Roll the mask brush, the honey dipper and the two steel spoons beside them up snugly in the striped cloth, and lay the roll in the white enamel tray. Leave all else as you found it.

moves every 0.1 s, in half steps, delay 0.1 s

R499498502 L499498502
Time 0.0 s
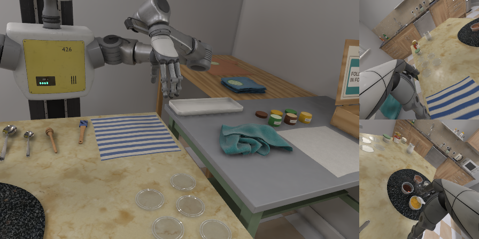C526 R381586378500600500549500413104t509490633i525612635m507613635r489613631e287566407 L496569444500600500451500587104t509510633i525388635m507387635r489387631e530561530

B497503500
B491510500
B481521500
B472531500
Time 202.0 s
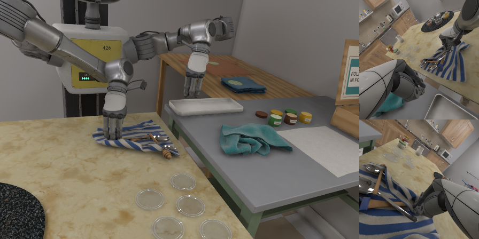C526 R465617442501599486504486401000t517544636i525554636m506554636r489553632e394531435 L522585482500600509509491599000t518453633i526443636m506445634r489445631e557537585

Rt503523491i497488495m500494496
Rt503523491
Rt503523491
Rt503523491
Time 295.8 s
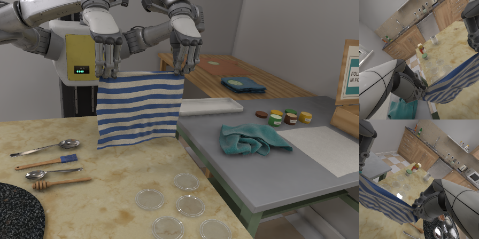C526 R466552410500600500549500413000t517542635i527554636m506553635r488552632e375540454 L509552435500600500451500587000t517459635i526448635m506448636r489449631e517527541

Rt502520492 Lt502479492
Rt502520492 Lt502479492
Rt502520492 Lt502479492
Rt502520492 Lt502479492
Rt502520492 Lt502479492
Rt502520492 Lt502479492
Rt502520492 Lt502479492
Rt502520492 Lt502479492
Rt502520492 Lt502479492
Rt502520492 Lt502480492
Rt502520492 Lt502480492
Rt502520492 Lt502480492
Rt502520492 Lt502479493
Rt502520492 Lt502479493
Rt502520492 Lt502479493
Rt502520492 Lt502480492
Rt502520492 Lt502480492
Rt502520492 Lt502480492
Rt502520492 Lt502479492
Rt502520492 Lt502479492
Rt502520492 Lt502479492
Rt502520492 Lt502479492
Rt502520492 Lt502479492
Rt502520492 Lt502479492
R500498500t502520492 L500498500t502479492
R509504484t502520492 L511504484t502479492
R520512466t502520492 L520512466t502479492
R525518455t502520492 L527518456t502479492
R525518455t502520492 L527520456t502479492
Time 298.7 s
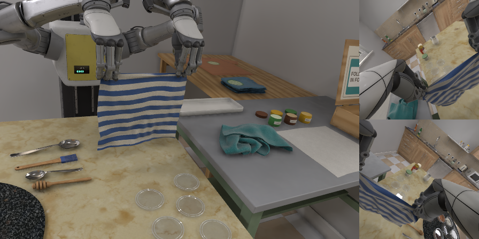C526 R467553408500600500549500413000t517542635i527554636m506553635r488552632e378540455 L511552433500600500451500587000t517459635i526448635m506448636r489449631e515529538

R517518467t502520492 L519518468t502479492
R511520484t502520492 L511520484t502479492
R497526503t502520492 L497524503t502479492e506510500
R488530522t502520492 L488530520t502479492
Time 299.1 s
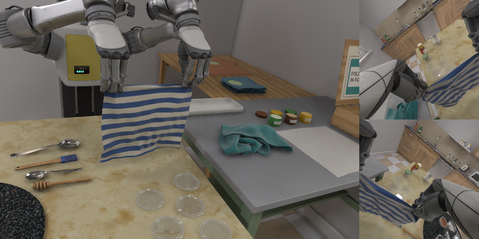C526 R472558399500600501549501413000t517542634i527554636m506553635r488552632e385542457 L516558424500600500451500587000t517460635i526448635m506448636r489449631e511532532

R481534532t502520492 L483534533t502479492
R479538538t502520492 L479538538t502479492
R473548544t502520492e451532480 L475546547t502479492
R469558554t502520492e445536481 L468556556t502479492
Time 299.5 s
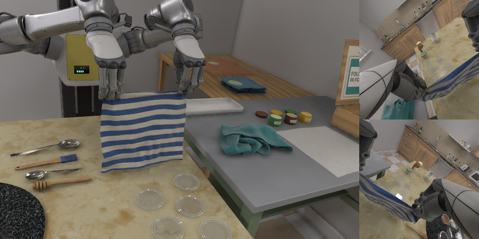C526 R469565405500600500549500413000t517542634i527554636m506553635r488552632e377548453 L513565429501600500450501587000t517460635i526448635m506448636r489449631e518534538

R465562561t502520492 L467560561t502479492
R464564563t502520492 L466564563t502479492
R464564563t502520492 L464564563t502479492e534522534
R464566563t502520492 L464564563t502479492e529522531
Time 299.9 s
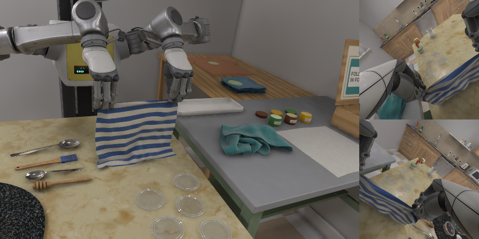C526 R463577416501600499549499413000t517542634i527554636m506553635r488552632e365555449 L506577441501600499450501587000t517460635i526448635m506448636r489449631e527538547

R464564563t502520492 L464564563t502479492e526522528
R465564561t502520492 L466564563t502479492
R465564559t502520492 L467562561t502479492
R465564561t502520492 L467564561t502479492
